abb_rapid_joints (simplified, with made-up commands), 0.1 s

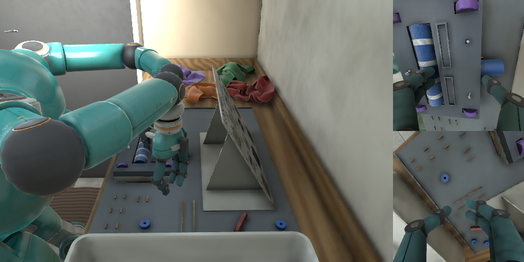R joints 112 103 -80 130 105 -85 9, 381 -318 133, -1 0 -100, 74 67 -1, 25, tips 0 -22 145, 12 20 146, -12 20 146. L joints 108 31 -70 93 -86 97 59, 432 -28 63, -14 6 -99, 89 -43 -15, 89, tips 0 53 146, 12 -52 147, -12 -53 146. Torso joints 398. Base. Camera 244 -899 606, 29 83 -49, 94 -33 0
T_ROB_R: MoveAbsJ [112.0,102.6,-79.7,129.7,105.2,-84.7,9.3], v10, fine, tool0;
T_ROB_R: g_MoveTo 24.7;
T_ROB_R: Set_thumb [0.0,-21.7,145.2];
T_ROB_R: Set_index [11.5,20.4,146.3];
T_ROB_R: Set_middle [-11.5,19.9,146.3];
T_ROB_L: MoveAbsJ [107.7,31.1,-70.0,92.8,-86.2,97.0,59.2], v10, fine, tool0;
T_ROB_L: g_MoveTo 89.0;
T_ROB_L: Set_thumb [0.0,53.5,145.8];
T_ROB_L: Set_index [11.5,-52.5,147.1];
T_ROB_L: Set_middle [-11.5,-52.8,146.5];
Set_torso [398.1];
Set_base [0.0,0.0,0.0];

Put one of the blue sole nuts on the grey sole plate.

T_ROB_R: g_MoveTo 24.9;
T_ROB_R: Set_thumb [0.0,-21.8,145.2];
T_ROB_R: Set_index [11.5,20.5,146.3];
T_ROB_R: Set_middle [-11.5,20.0,146.2];
T_ROB_L: MoveAbsJ [108.3,31.3,-69.5,93.0,-85.5,97.6,59.5], v40, fine, tool0;
T_ROB_L: g_MoveTo 89.4;
T_ROB_L: Set_thumb [0.0,54.2,145.8];
T_ROB_L: Set_index [11.5,-52.4,147.1];
T_ROB_L: Set_middle [-11.5,-53.4,146.3];
Set_base [0.1,0.2,0.0];
